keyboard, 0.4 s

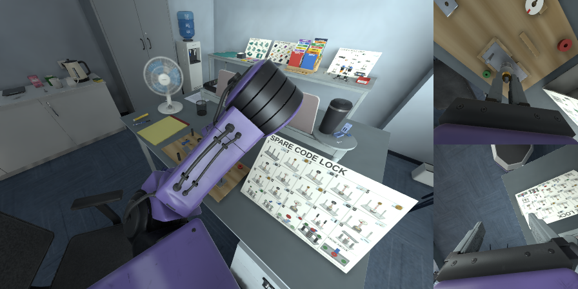R 433 165 9, 0 100 0, -56 0 83, 94. L -13 549 440, 0 100 0, 99 0 -16, 18. Base. Head 56 42. Camera 627, 0 67 74, 100 0 0

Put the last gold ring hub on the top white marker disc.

L> f6 w1 z15
